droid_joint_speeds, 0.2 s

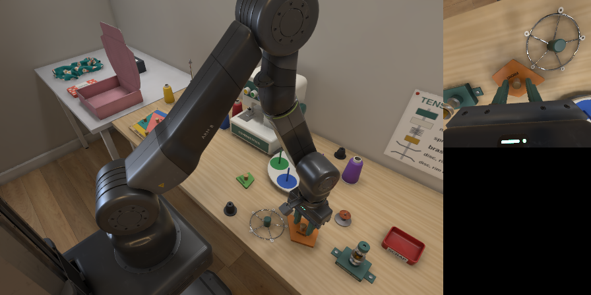R joints 23 53 101 0 26 -14, 425 -229 29, 0 0 -100, 16 99 0, 36. Torso joints 478. Base. Camera -7 -390 709, 49 57 -66, 73 -68 -5

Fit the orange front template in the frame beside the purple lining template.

[0.00, 0.00, 0.00, 0.00, 0.01, 0.00, 1.00, 0.000, 0.000, 0.000, 0.00]
